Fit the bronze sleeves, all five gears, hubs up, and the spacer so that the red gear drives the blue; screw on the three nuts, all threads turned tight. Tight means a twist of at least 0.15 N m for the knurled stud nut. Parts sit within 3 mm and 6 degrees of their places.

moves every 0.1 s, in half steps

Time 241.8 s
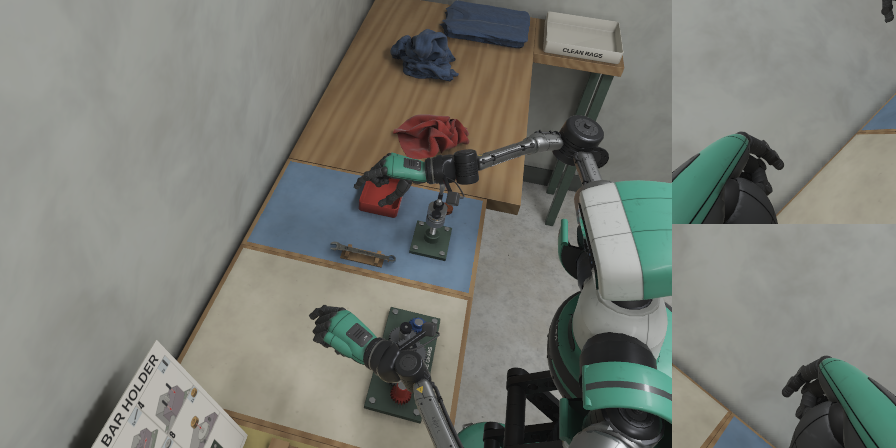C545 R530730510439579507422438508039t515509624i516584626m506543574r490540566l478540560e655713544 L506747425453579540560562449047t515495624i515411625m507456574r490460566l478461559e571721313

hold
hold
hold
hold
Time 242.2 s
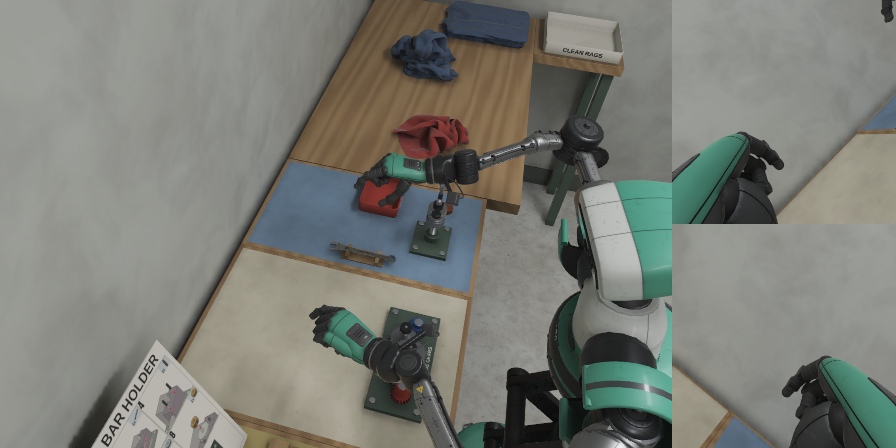C545 R530730510439579507422438508039t515509624i516584626m506543574r490540566l478540560e655713544 L506747425453579540560561449047t515495624i515411625m507456574r490460566l478461559e571721313

done
